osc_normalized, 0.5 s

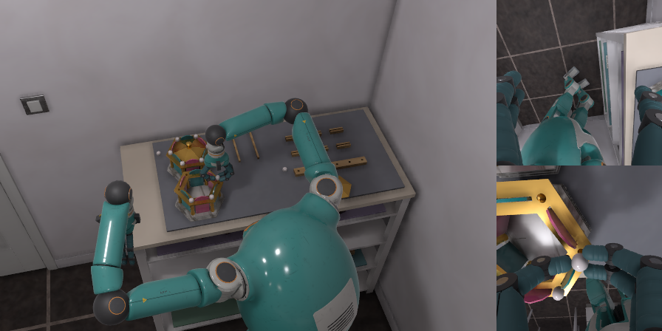R 453 -96 129, -1 1 -100, -52 -85 0, 10, tips 0 -16 130, 12 11 130, -12 12 131. L 355 340 287, 0 1 -100, 73 -69 -1, 126, tips 0 75 145, 12 -74 147, -12 -74 147. Base. Camera -521 710 1682, 46 -46 -76, -69 -72 1

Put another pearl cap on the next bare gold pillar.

[-0.016, -0.003, -0.075, -0.013, -0.006, 0.014, 0.87, 0.000, 0.000, 0.000, 0.000, 0.000, 0.000, 0.000, 0.000, 0.000, 0.000, 0.000, 0.000, 0.000, 0.000, 0.000, -1.00, 0.000, 0.000, 0.000, 0.000, 0.000, 0.000, 0.000, 0.000, 0.000, 0.000, 0.000, 0.000]
